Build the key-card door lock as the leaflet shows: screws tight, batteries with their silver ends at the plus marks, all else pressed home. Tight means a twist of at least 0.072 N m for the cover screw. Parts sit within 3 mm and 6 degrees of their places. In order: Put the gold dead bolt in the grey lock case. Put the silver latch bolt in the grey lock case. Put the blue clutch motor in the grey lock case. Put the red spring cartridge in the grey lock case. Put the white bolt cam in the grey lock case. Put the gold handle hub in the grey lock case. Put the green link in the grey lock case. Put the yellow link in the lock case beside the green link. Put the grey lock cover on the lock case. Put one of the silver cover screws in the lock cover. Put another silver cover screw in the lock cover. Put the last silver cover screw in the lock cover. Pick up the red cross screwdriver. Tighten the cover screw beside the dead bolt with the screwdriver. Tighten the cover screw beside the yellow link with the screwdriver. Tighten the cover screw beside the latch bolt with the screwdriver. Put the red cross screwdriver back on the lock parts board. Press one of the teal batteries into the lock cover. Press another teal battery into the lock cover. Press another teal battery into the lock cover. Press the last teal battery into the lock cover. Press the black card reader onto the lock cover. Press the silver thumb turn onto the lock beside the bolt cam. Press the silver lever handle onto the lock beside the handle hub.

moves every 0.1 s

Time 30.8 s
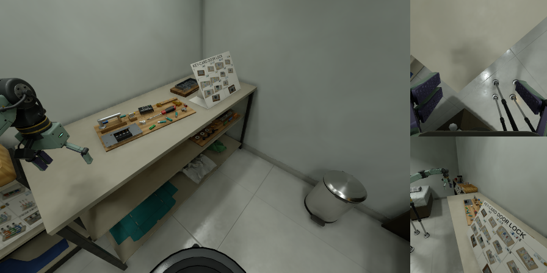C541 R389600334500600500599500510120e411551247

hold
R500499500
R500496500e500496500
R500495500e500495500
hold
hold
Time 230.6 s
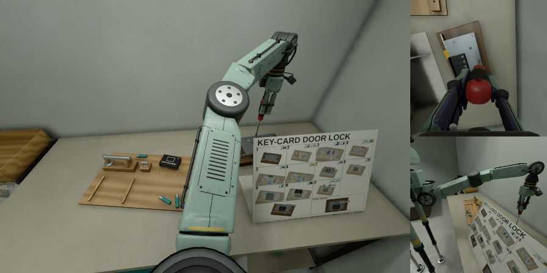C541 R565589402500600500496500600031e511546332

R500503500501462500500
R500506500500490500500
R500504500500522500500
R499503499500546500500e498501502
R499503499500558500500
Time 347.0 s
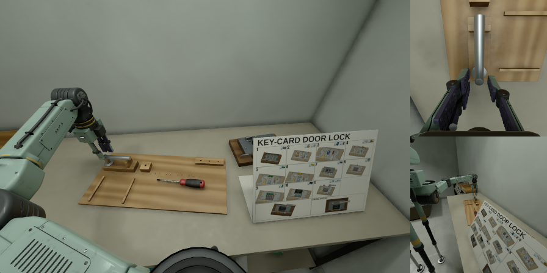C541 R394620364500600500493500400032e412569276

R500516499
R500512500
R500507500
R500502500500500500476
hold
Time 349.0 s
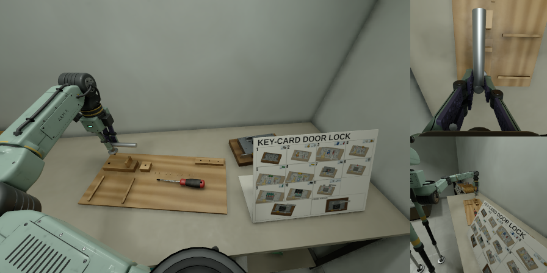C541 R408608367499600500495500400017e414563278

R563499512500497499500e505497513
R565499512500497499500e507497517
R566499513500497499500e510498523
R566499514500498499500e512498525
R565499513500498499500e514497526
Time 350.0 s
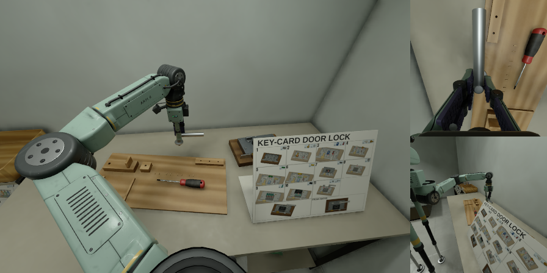C541 R476608380500600500505500400017e429559304

R564498513500498500500e532497533
R564499513500498499500e535499533
R565499513501497499500e538497531
R565499513501497500500e542498530
R564499513501498500500e545497528
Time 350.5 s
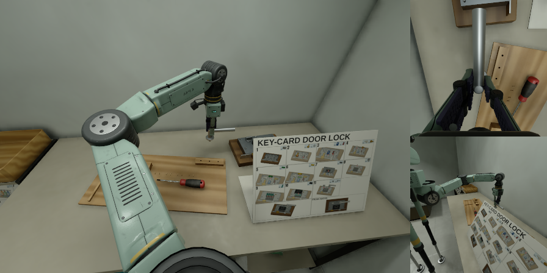C541 R510607387499600499510500400017e450558322

R563499513500498499500e548499526
R564498513500497499500e552500524
R566499513501497500500e555502521
R566499513501497500500e559499517
R563499513e560500512
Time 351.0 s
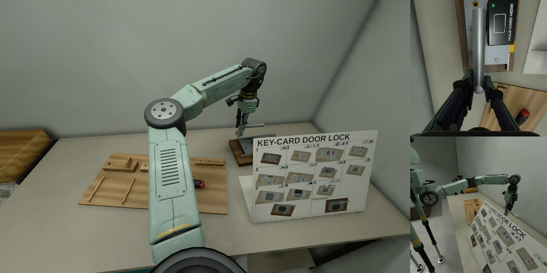C541 R544607394499600499515499401017e479558334

R563498513501498499500e565502509
R562500513502497499500e566504504
R556505511e564504500
R546509509501498500500
R527513507
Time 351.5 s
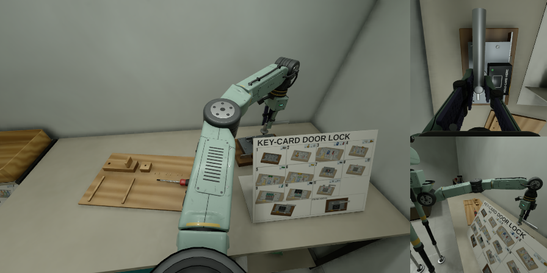C541 R574608400500600499519499402017e513560335

R511514504
R501510502
hold
hold
hold
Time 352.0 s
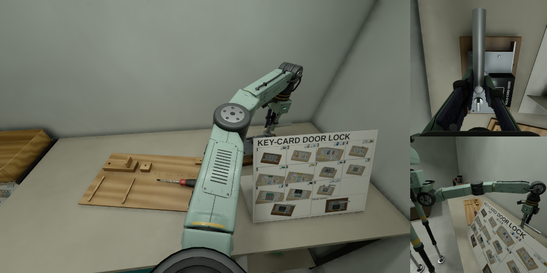C541 R577613401500600500519500402017e516562335

R499504501
R499508501500499499500
R500512500
R500512500
R500512500
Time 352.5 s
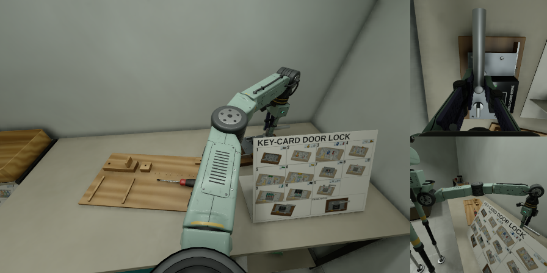C541 R577618401501600500520500402017e515564336

R500510500
R500506500
hold
hold
R500505500
R500508500
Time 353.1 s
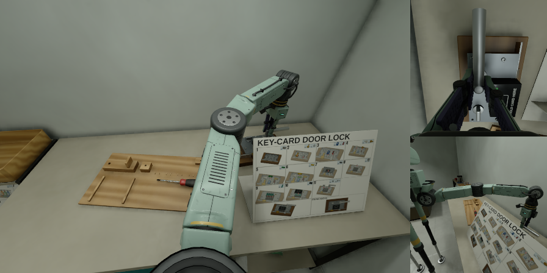C541 R578620401500600500520500402017e515566336

R500511500
R500514501
R500515501
hold
hold
R500509501
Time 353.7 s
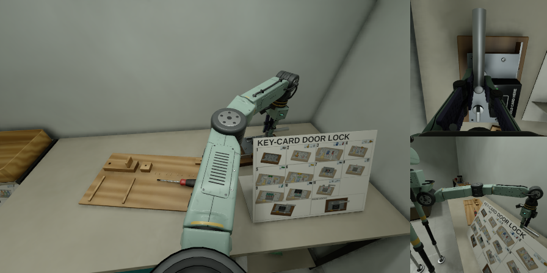C541 R578620401500600500520500402017e515566337

R500505501
R500500500
R500497500
R500496500
R499496500
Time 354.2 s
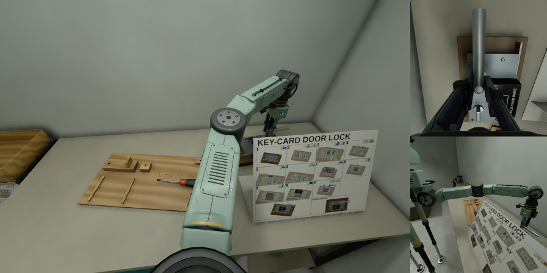C541 R577619401501600500520500402017e514566336

hold
hold
R500498500
R500500500500500500510
R500500500500500500508
hold
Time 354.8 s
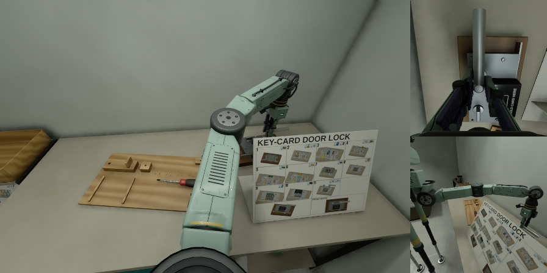C541 R577619401501600500520500402021e515566336

hold
hold
R500496500
R499490500e501491499
R499479499
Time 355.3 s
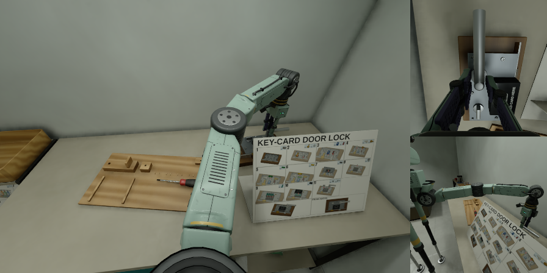C541 R577618401501600500520500402025e515565336

R499469497
R497460493
R494458489500500501540
R493461487500500501540
R494466488500500500540e490481497
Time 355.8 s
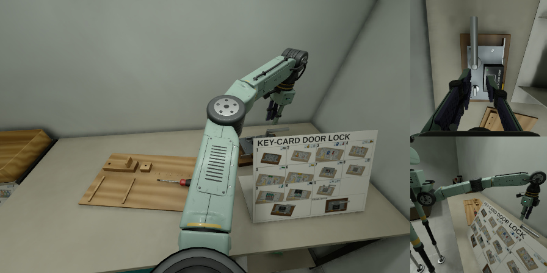C541 R575598397500600500520500402029e512555335

R496477491500500500540e493485497
R497485495500500500540
R499493497499500500540
R499498499499500500537
R500500500
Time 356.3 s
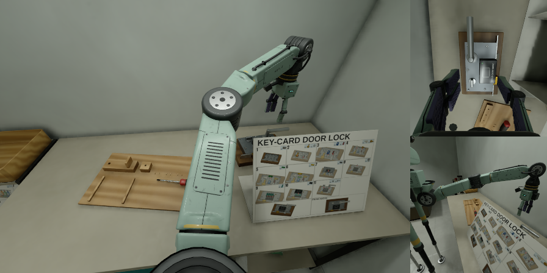C541 R574591394500600500520500402071e510551334

hold
hold
hold
hold
hold
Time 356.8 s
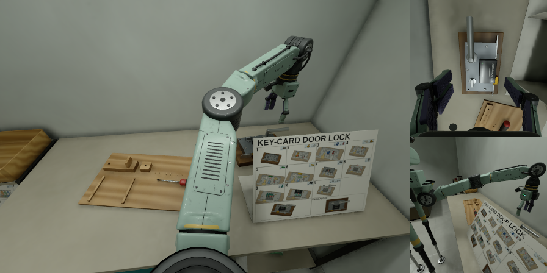C541 R574591394500600500520500402090e510551334

hold
hold
hold
hold
hold
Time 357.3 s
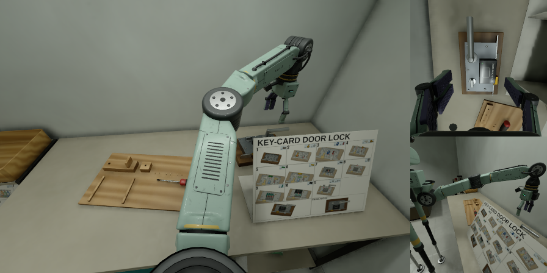C541 R574591394500600500520500402090e510551334

done
